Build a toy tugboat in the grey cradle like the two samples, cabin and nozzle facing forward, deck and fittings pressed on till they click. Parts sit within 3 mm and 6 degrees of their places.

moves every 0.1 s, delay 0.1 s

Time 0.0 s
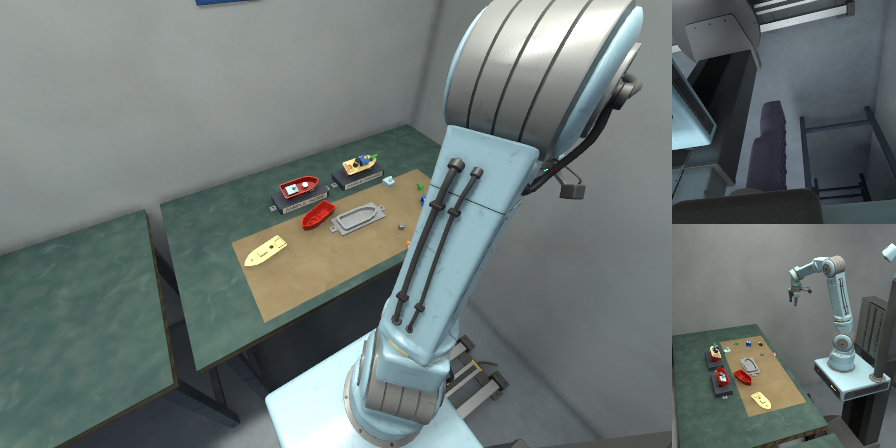C548 R589599356499600500586501551072e535519303

hold
B500497500
B500489500
B500478500
B500468499
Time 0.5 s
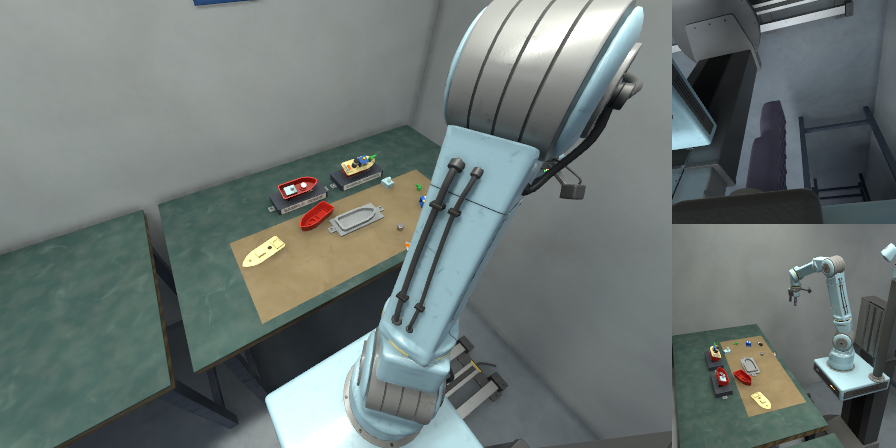C548 R589599356500600500586501551072e535519303

B500458499
B500450499
B500444500
B500439499
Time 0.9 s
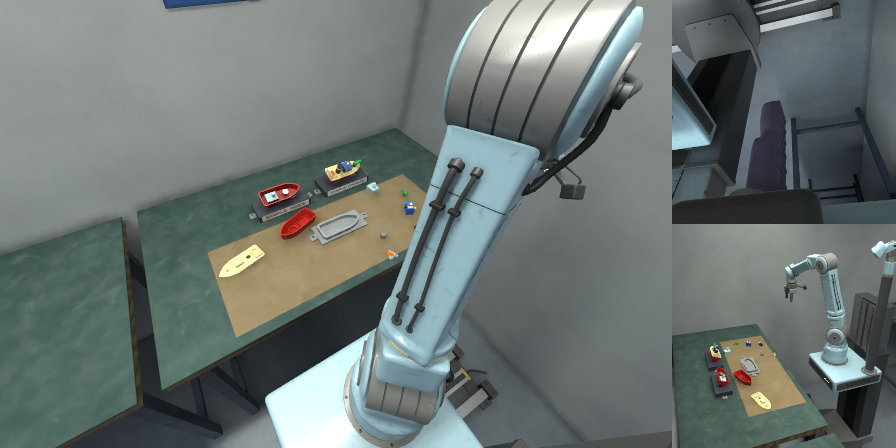C548 R589599356500600500586501551072e532519301

B500436499
B500436499
B501436499
B501438499
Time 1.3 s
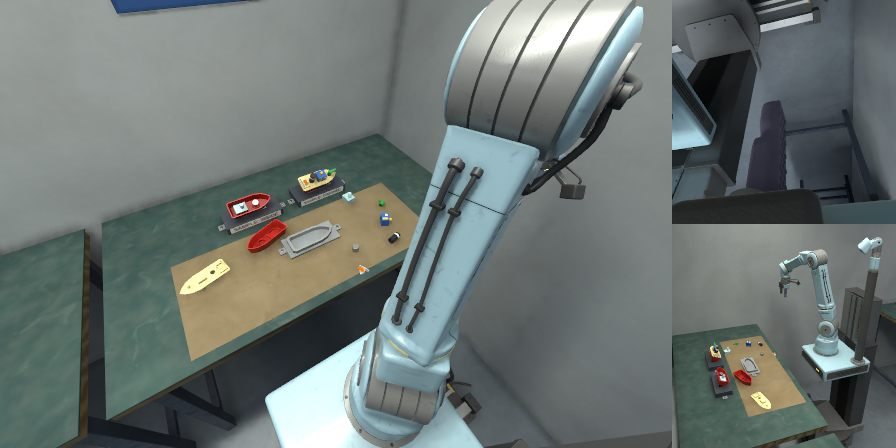C548 R589599356499600500586501551072e532519301

B500443499
B500451500
B500459500
B500467500
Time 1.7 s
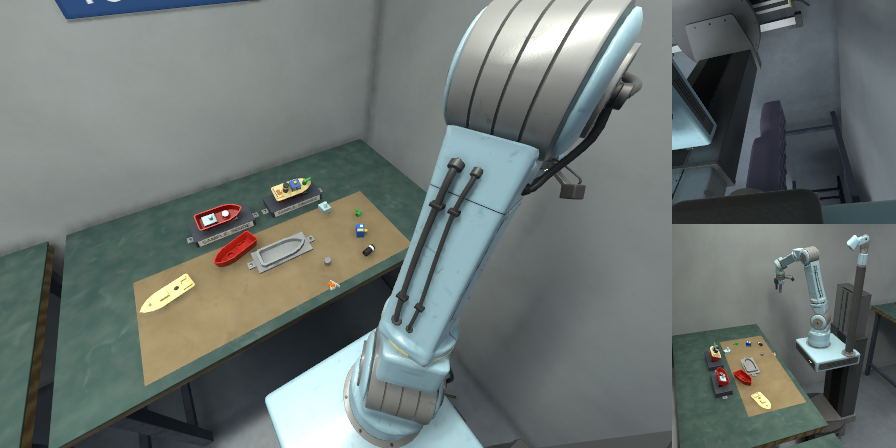C548 R589599356499600500586501551072e535520303

B500478499
B500488499
hold
hold
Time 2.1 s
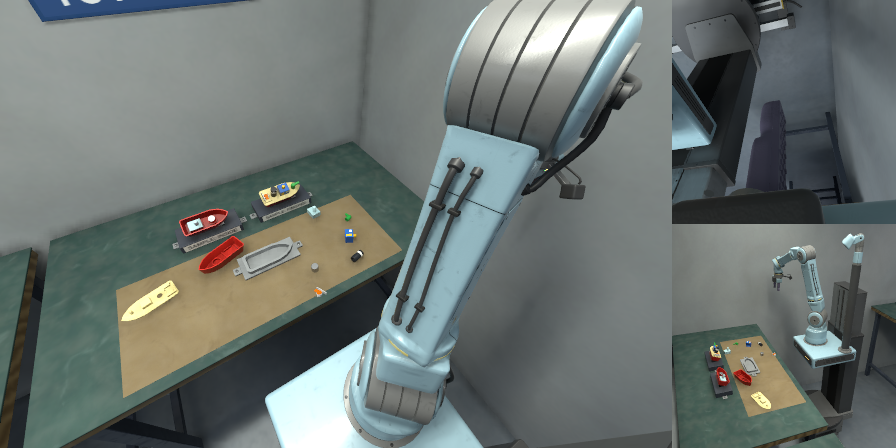C548 R589599356499600500586501551072e535520303

hold
hold
hold
hold
R499500502
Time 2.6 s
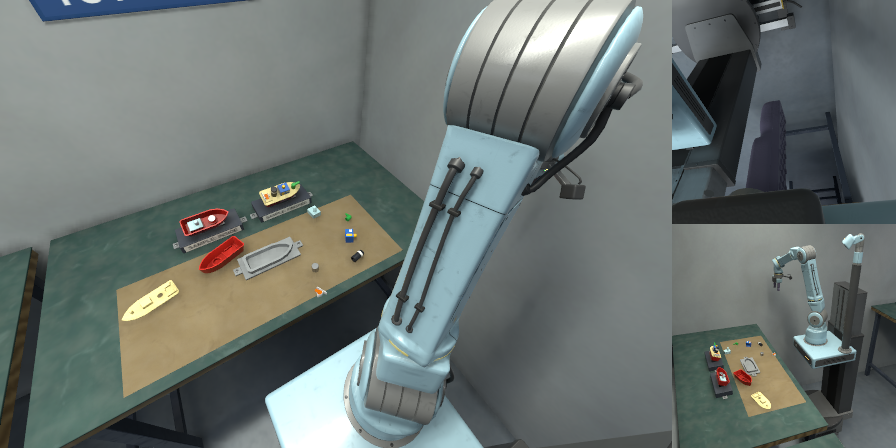C548 R589599356499600500586501551072e535519303

R497501505500501500500
R495502509500502500500
R492502513500502500500
R489502517500503499500
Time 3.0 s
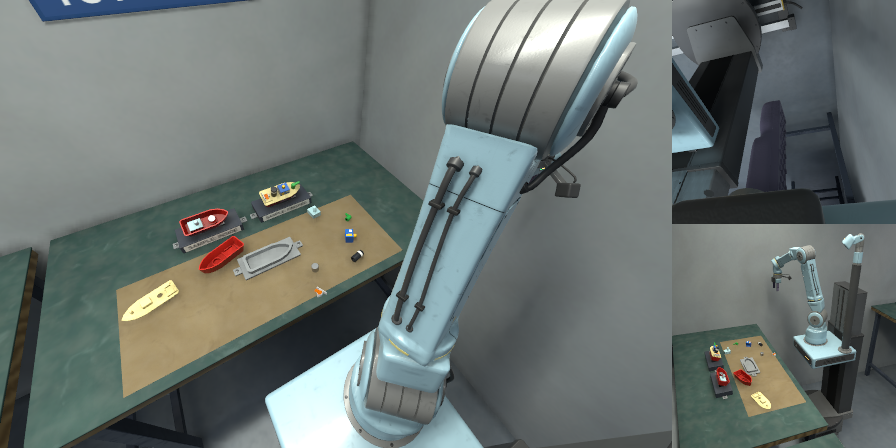C548 R587599360499600500587501549072e535520305

R487503520500504499500
R484504523500505500500
R481505526500506500500
R477506529501506499500
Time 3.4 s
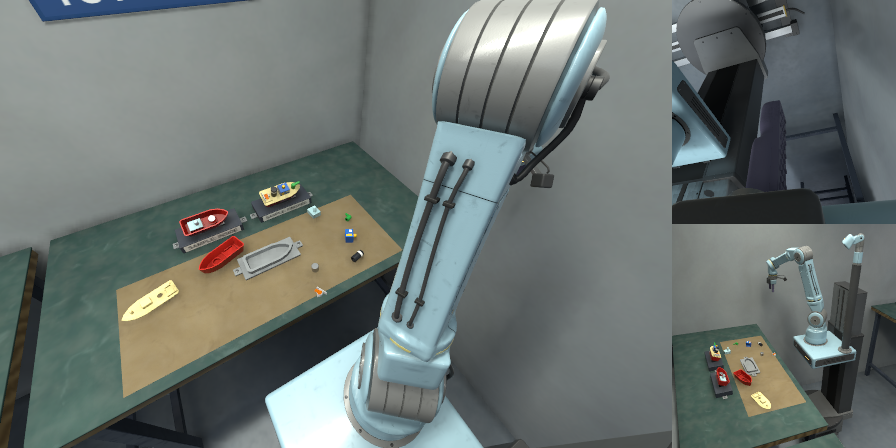C548 R581601368500600500590500543072e533521310

R474506531501506499500
R469507532501507500500
R464509534501507500500
R460509535501508500500
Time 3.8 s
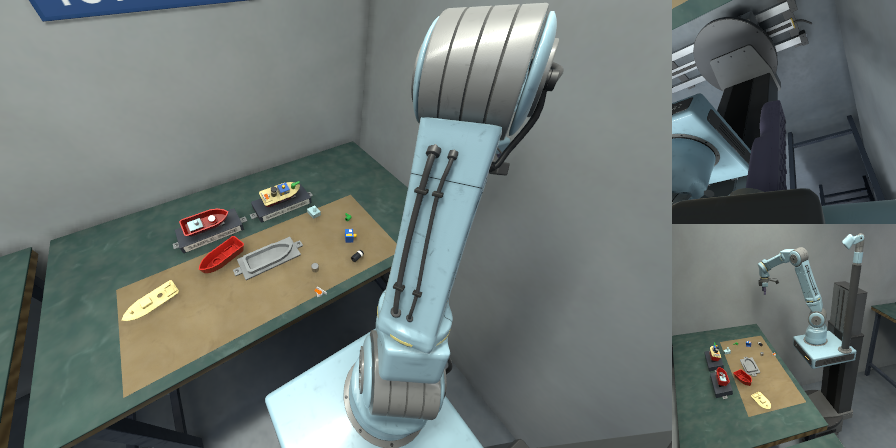C548 R569604381501600501594499533072e529524317

R456510534501509500500
R450512534501509500500
R445512533501509500500
R441513530501510500500
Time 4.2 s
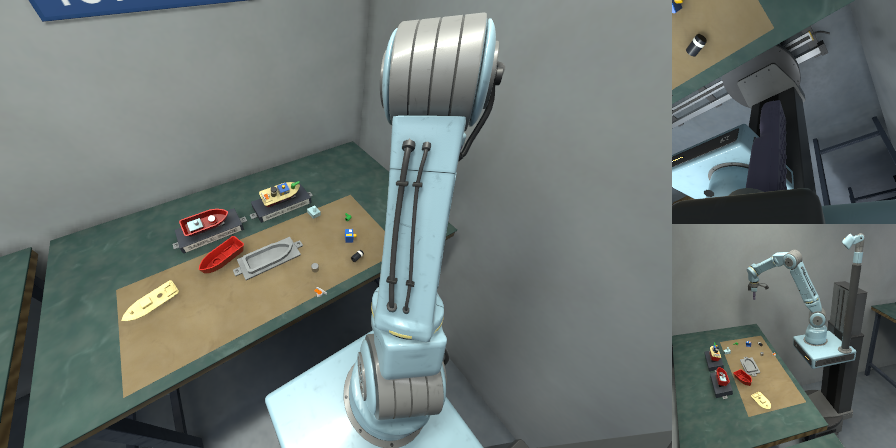C548 R549608396502600501598498521072e521528326

R438514527501510500500
R434515524501510501500
R430517520501510501500
R427518516501511501500
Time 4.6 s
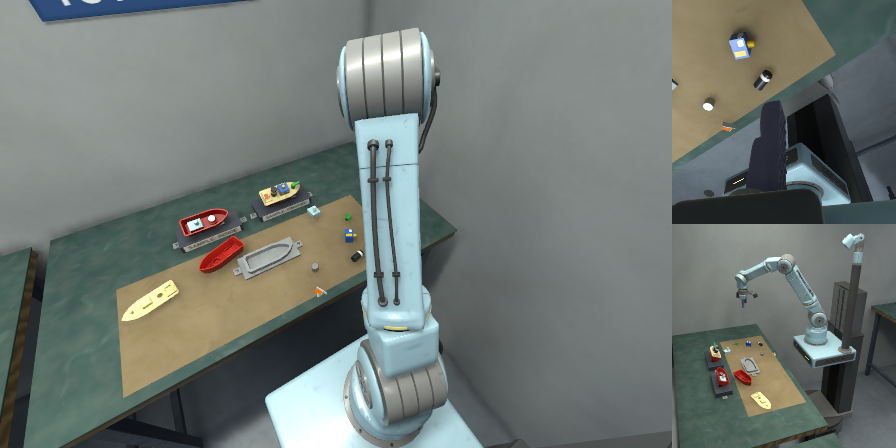C548 R517616409502600502600498503072e508534333

R427519511501511501500
R426520506501511502500
R427521501500511502500
R427521497500511501500e465517503
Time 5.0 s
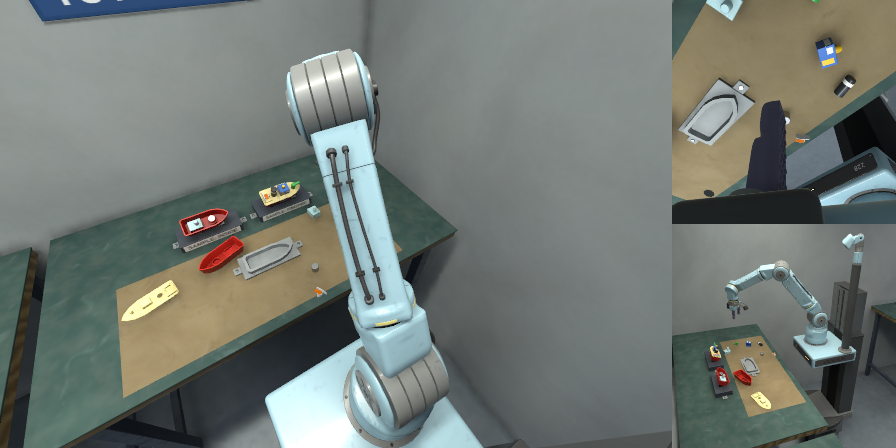C548 R489623412501600503599500488072e492541336

R427522493500511501500e465517501
R429523488500511501500e465518498
R432523484500511501500e465518495
R435523480500511501500e466518493
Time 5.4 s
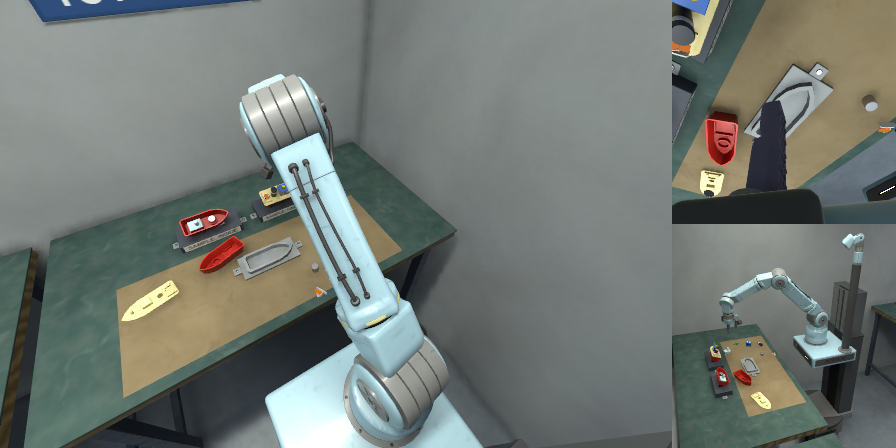C548 R458633408501600502596500472072e476549336

R438522477500511501500e467518491
R440522475499510501500e469518489
R445521473499510501500e471517489
R449521471500509500500e472516487
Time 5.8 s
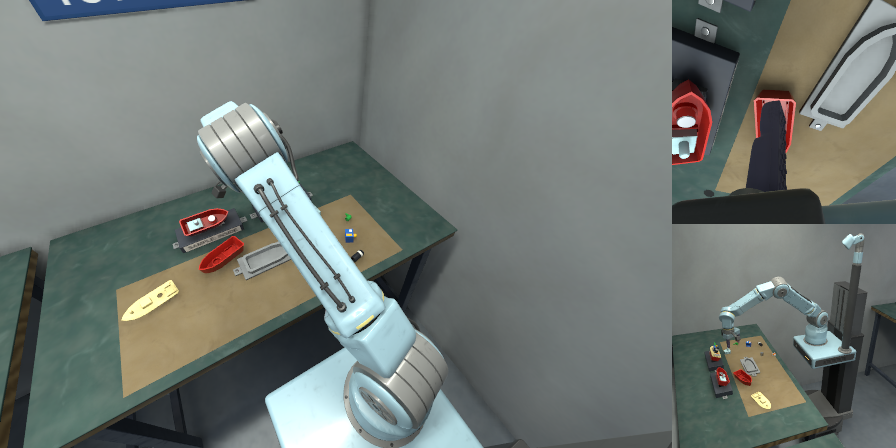C548 R428644396500600501589501455072e462556331

R453521470500508500500e474516486
R457519471499508501500e477515486
R462517473499508501500e480514486
R466516473500507500500e482513486
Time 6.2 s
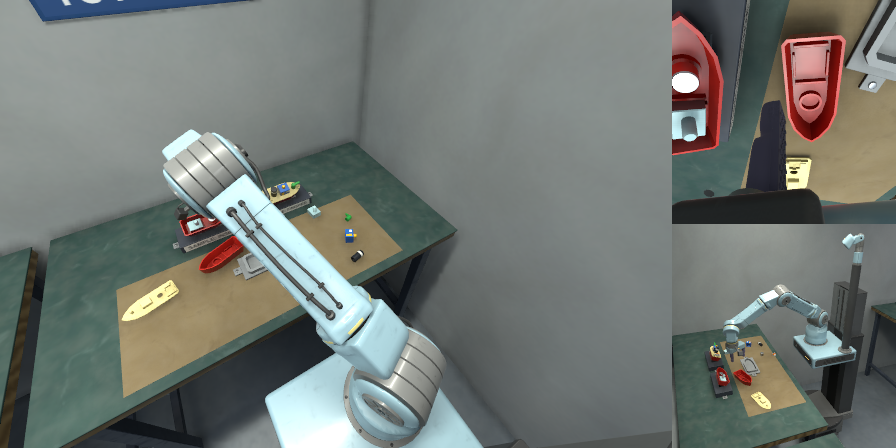C548 R411651385500600501584500445072e452563325

R470515474500505500500
R476512477500505500500
R480511480499505501500
R483509482499503501500
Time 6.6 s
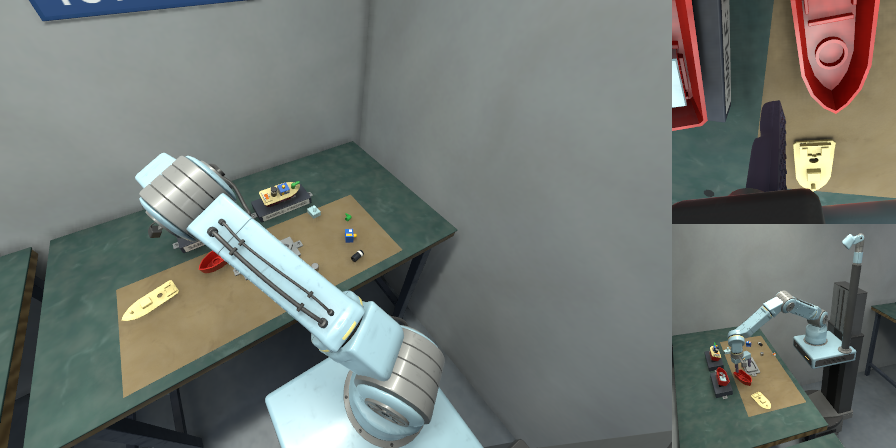C548 R398658373500600500578500437072e445568320

R487507487500502500500
R491505490500502500500
R495504494
R498501497
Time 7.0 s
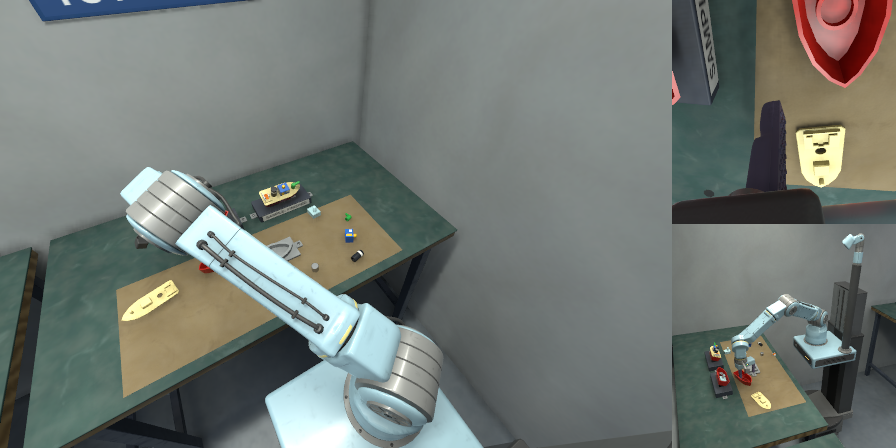C548 R394660369500600500576500435072e443570317

R499500499500500500500
hold
hold
R506503505
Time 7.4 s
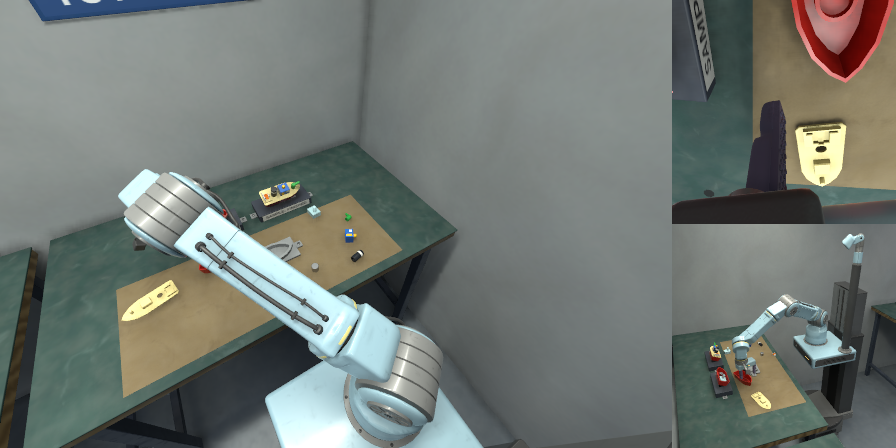C548 R394660368500600500576500435072e443570317

R513508511
R520512517500499500500
R523515518500498500500
R520518516
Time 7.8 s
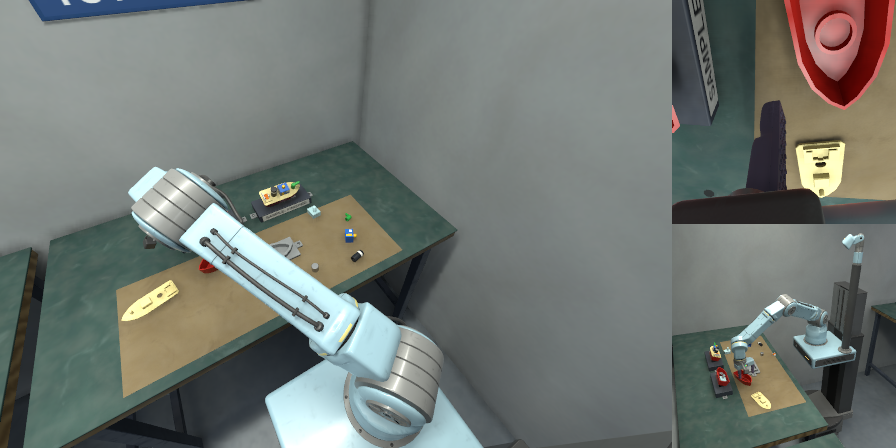C548 R401665375500600500577500436072e445570322

R514521511500499500500
R508519504
R505515501
R502508500
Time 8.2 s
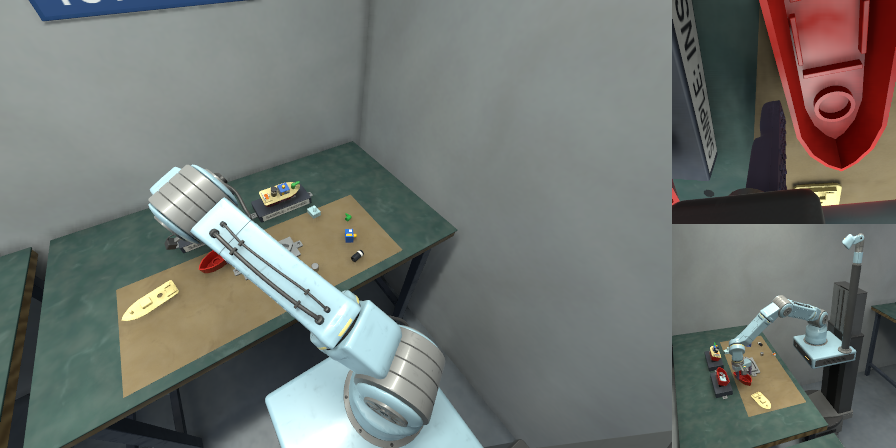C548 R405672377500600500578500437072e445574325

R500503499
hold
hold
R500500500500500500460
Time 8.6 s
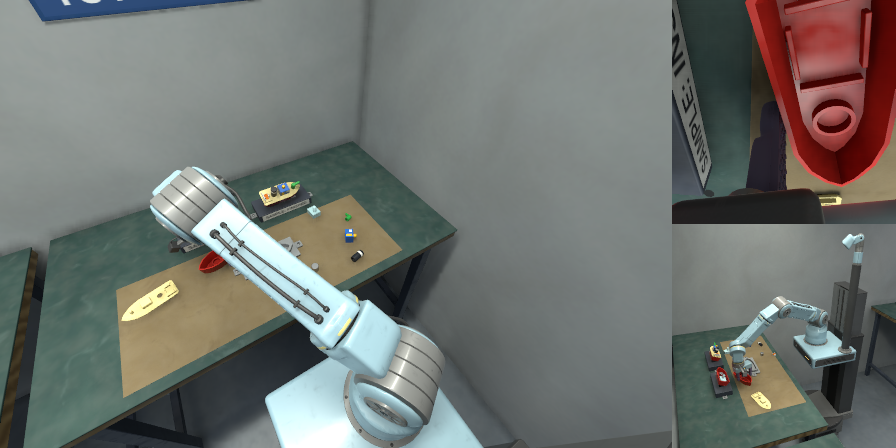C548 R406674377500600500578500437072e445574325

R500500500500500500460
R500500500500500500460
R500500501500500500460
R500500500500500500490
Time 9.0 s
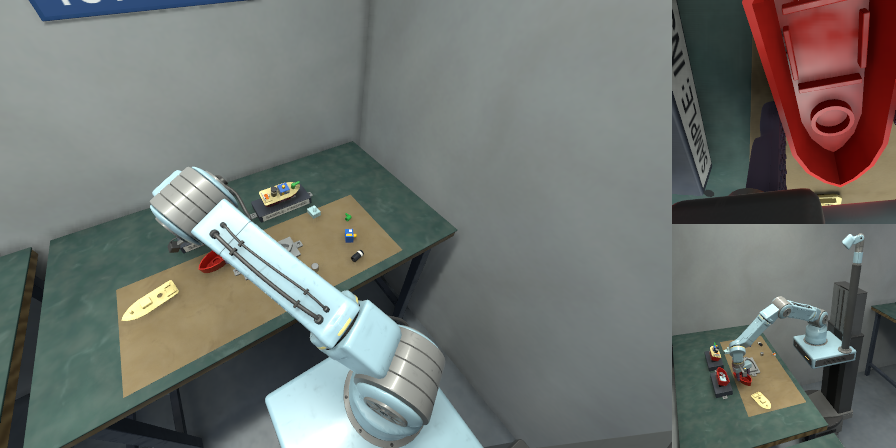C548 R406674377500600500578500437057e445574326

R500500500500500500490
R500498500500500500490
R500491500
R502483500500497500500
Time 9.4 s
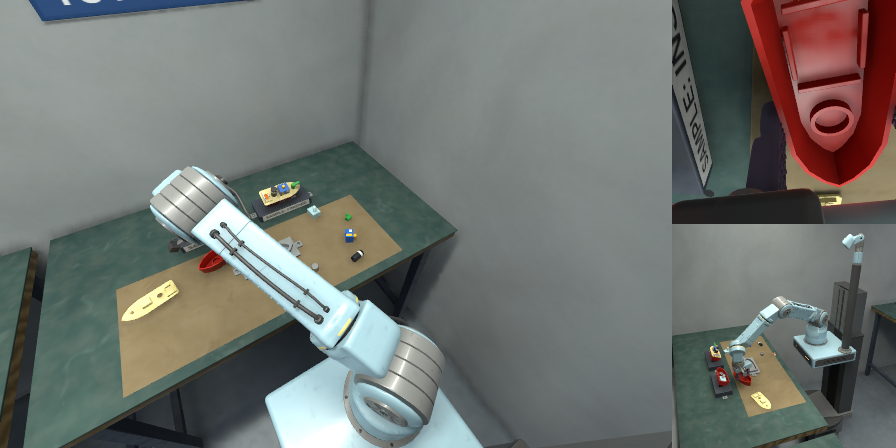C548 R406672377500600500578500437056e445573325

R507477501500487500500
R514477502500476499500
R518483503500469500500
R521490503500466500500
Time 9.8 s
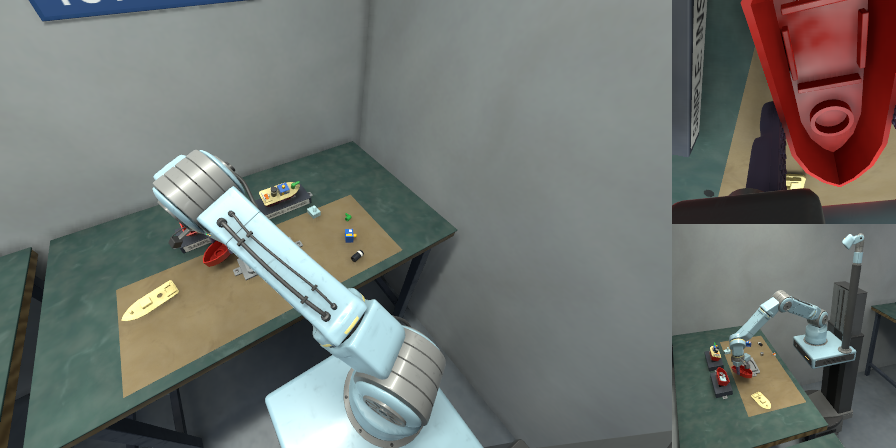C548 R412663378500600500596500471056e452564327

R521494504500465499500
R521496503500464499500
R521497503500464500500
R522498503500464500500
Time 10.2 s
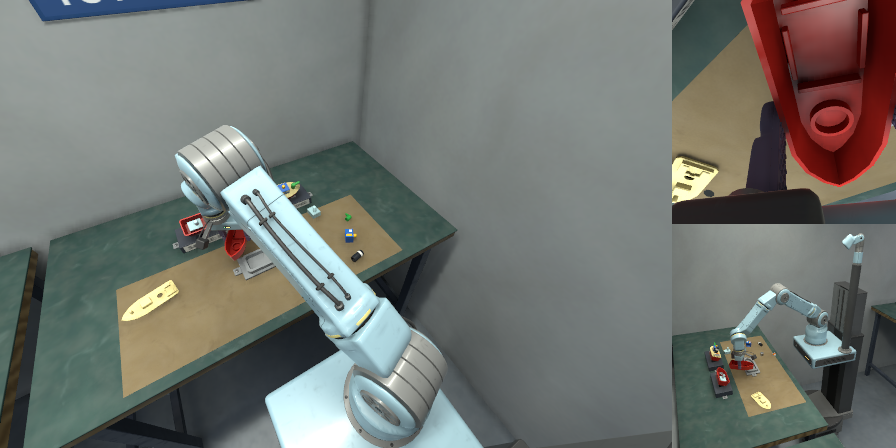C548 R420662379500600500598500518056e461559332

R521499503500464499500
R520499503500464499500
R521499503500464500500
R522500503500464500500
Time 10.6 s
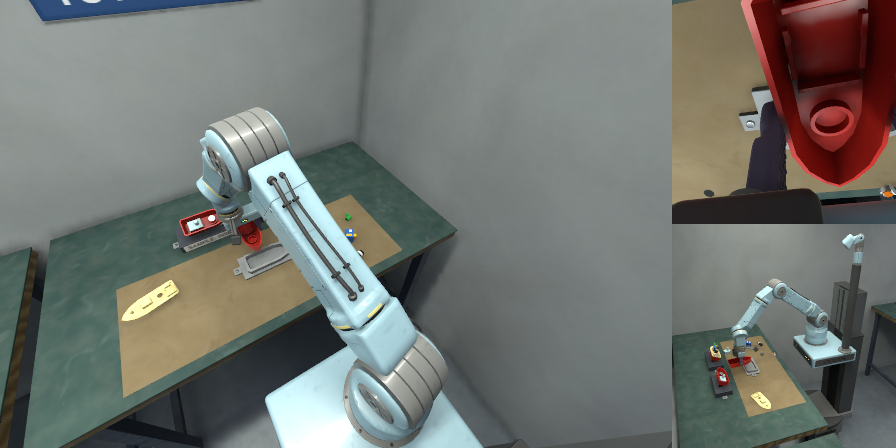C548 R429661380500600500574500567056e470555337

R522500503500464500500
R521501503500464500500
R521501503500464500500
R521503503500464499500
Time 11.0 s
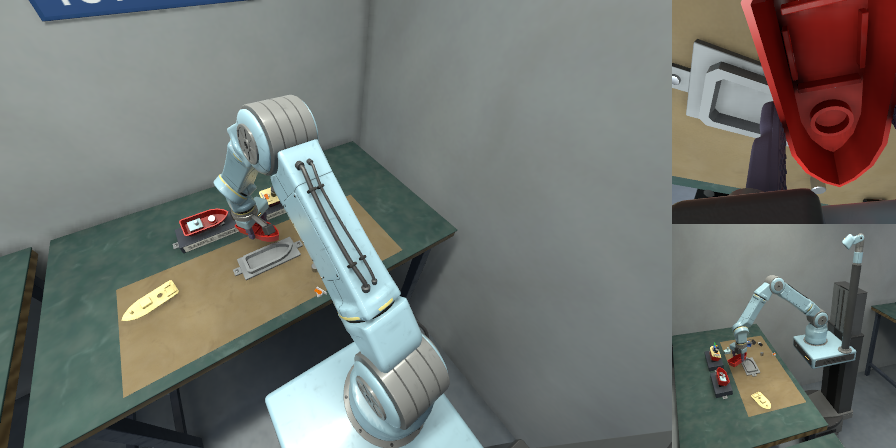C548 R438662382500600500528500596056e480553343

R522505503500463500500
R521506503500465500500
R520507503500466500500
R519507503500468500500
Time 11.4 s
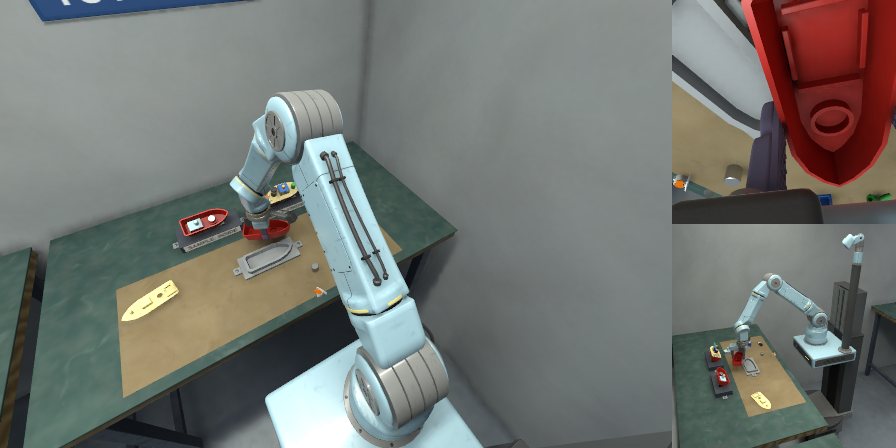C548 R448664383500600500468500595056e489553348

R515506502500476500500
R509505501500484500500
R504503501500492500500
hold
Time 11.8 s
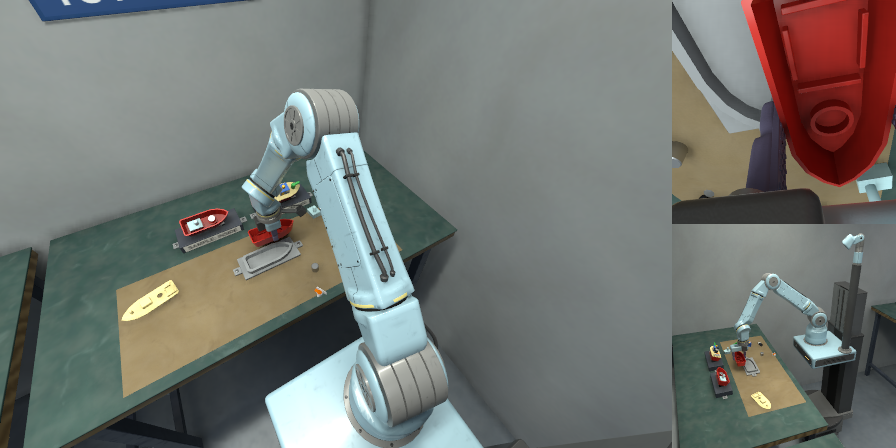C548 R452666384500600500449500586056e493553351

hold
hold
R499500492500500500500
R498500483
R498500474
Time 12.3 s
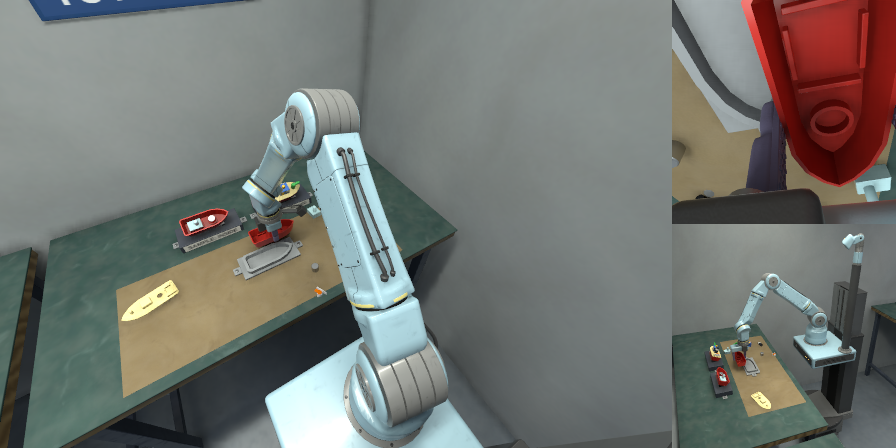C548 R452666381500600500449500586056e493552349

R497501470499499500500
R497501474
R497501479
R499501486
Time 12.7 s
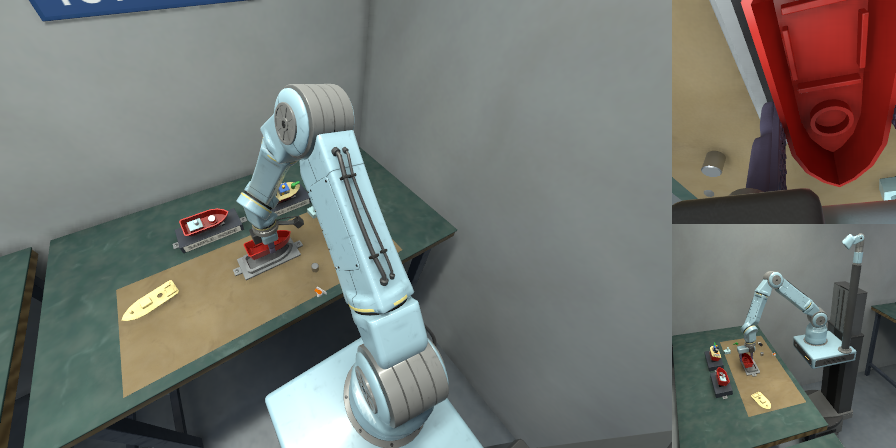C548 R451667370500600499448501585056e490549345

R499502491
R499503496
R500504499
R500505500
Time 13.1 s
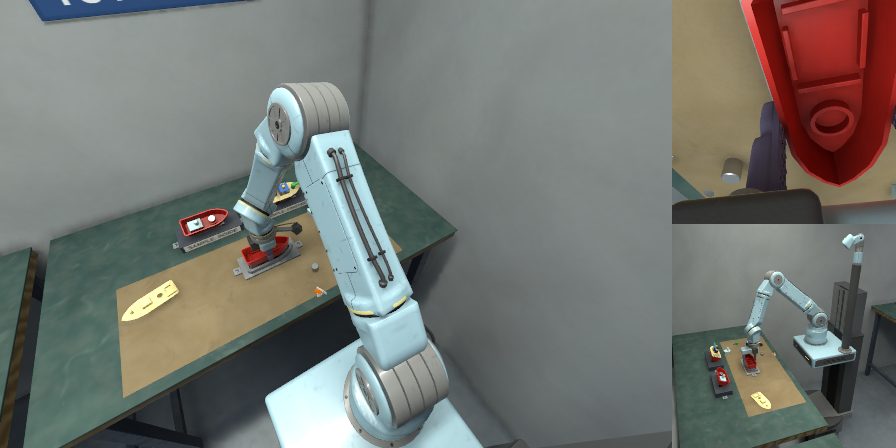C548 R450668367500600499448501585056e489549344

R500506500
R500508500
R500509500
R500506500
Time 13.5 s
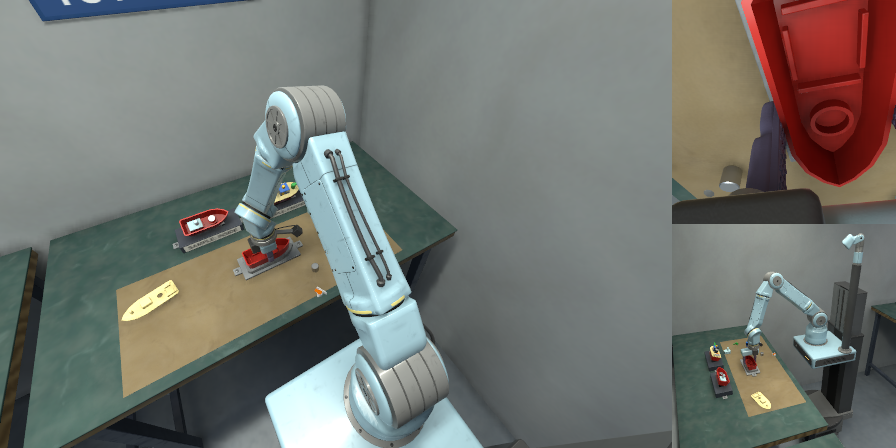C548 R450671367500600499448501585056e487551346

hold
hold
R500501500500500500512
hold
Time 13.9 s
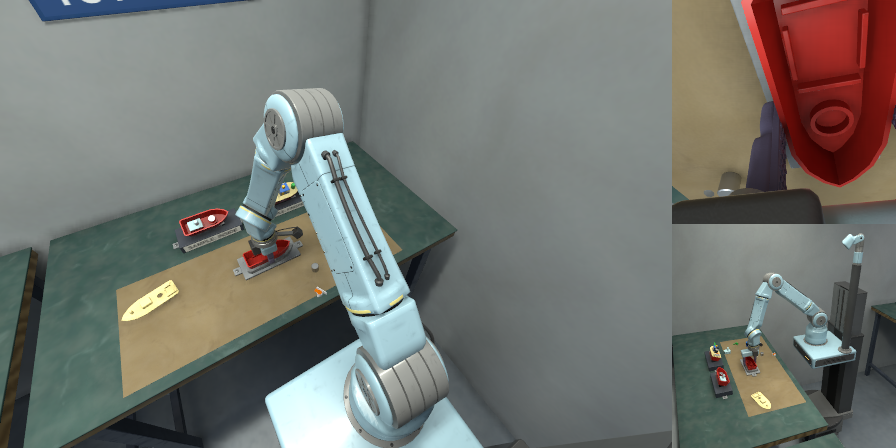C548 R450672367500600499448501586056e487551346

hold
hold
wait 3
R501499499
R501493499
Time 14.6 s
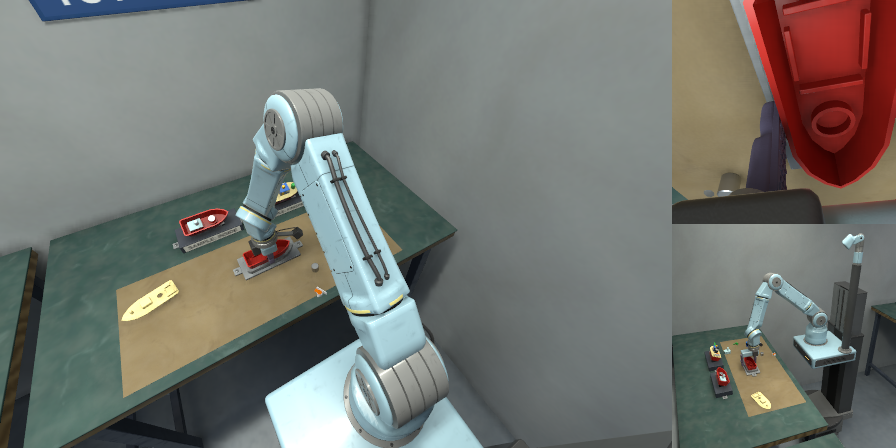C548 R451672366500600499448501586068e487551346

R500484499
R504479498500504500500
R512480496500511500500
R523485492500519500500
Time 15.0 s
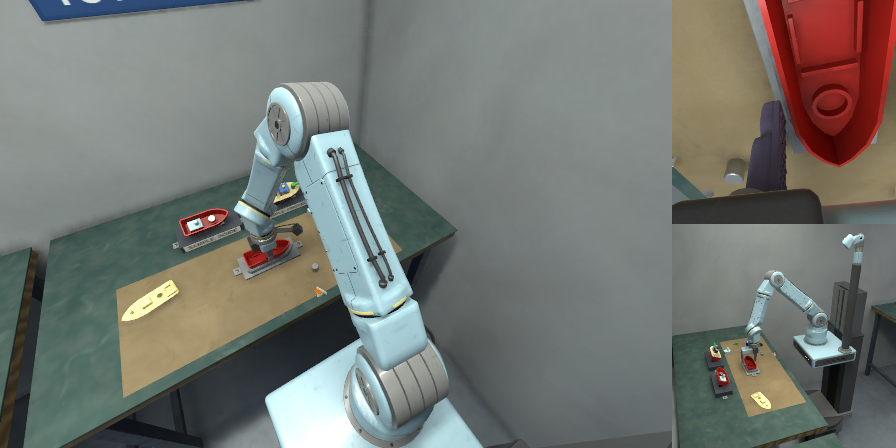C548 R453664365500600499455501589068e491545342

R534492489500528500500
R541497486500534500500
R543500484500537500500
R543502484500537499500
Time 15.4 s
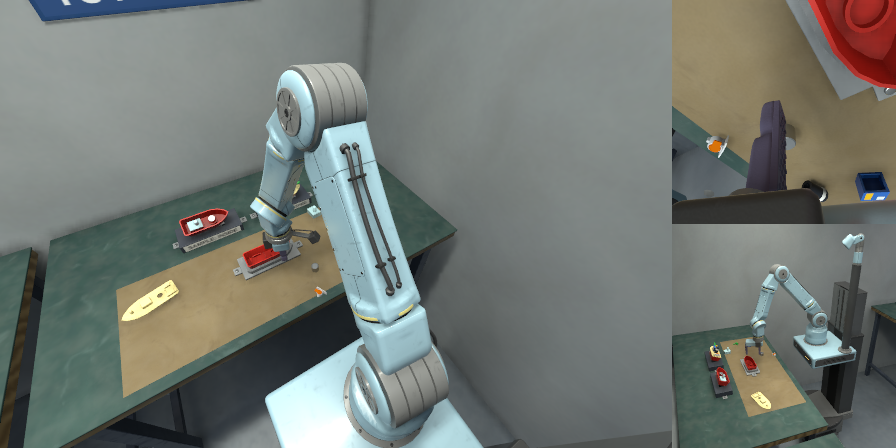C548 R467662361500600500494500600068e496538335

R541504486500535499500
R535506488500530500500
R527506491500522500500
R516505494500513500500
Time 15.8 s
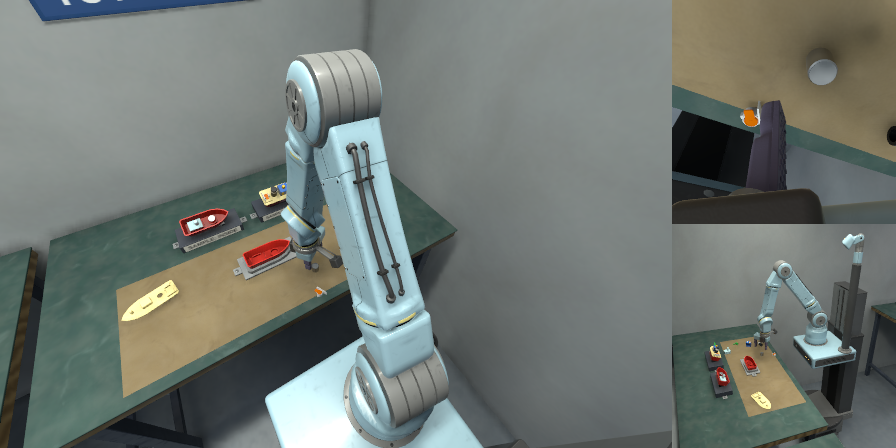C548 R485664354500600500545500589068e499536334

hold
hold
hold
hold
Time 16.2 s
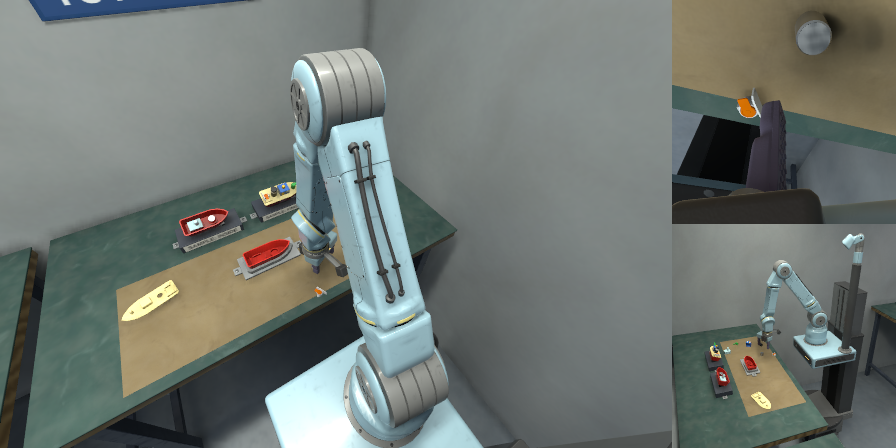C548 R486665354500600500549500587068e499536334

hold
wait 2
R495505505500500500467
R491510510
R490515512
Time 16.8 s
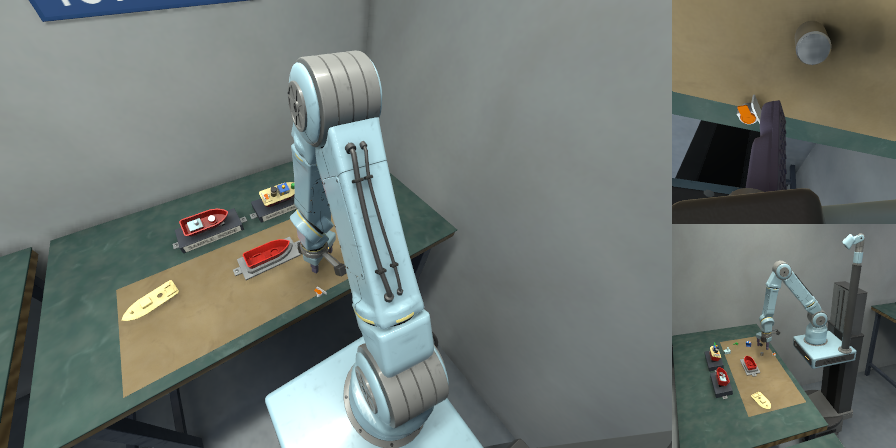C548 R484668356500600500549500587055e497538336

R491519511
R495519508
R499515505
R501507502
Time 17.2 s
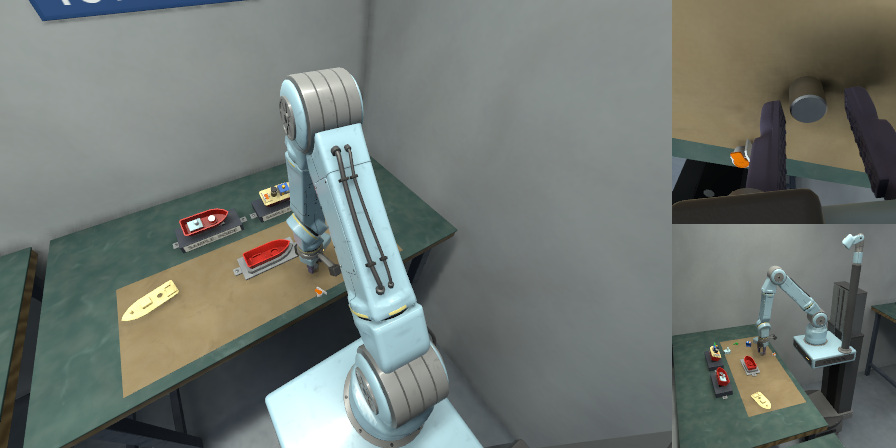C548 R482675359500600500549500587035e493545342

hold
R500500500
hold
R500500500500500499465
hold
